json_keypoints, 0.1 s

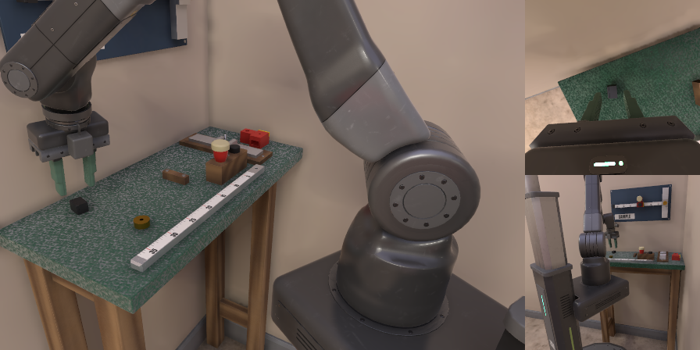R 494 326 909, 17 4 -98, 24 -97 0, 40. Base. Camera -176 396 1241, 73 -51 -45, -55 -83 5
{"arm": {"points": [474.2, 320.9, 1027.1, 487.0, 355.0, 908.9, 501.6, 297.2, 908.9]}, "base": [0.0, 0.0, 0.000]}

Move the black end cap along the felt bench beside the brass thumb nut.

{"arm": {"points": [473.6, 321.3, 1024.3, 486.4, 355.3, 906.1, 501.0, 297.6, 906.1]}}
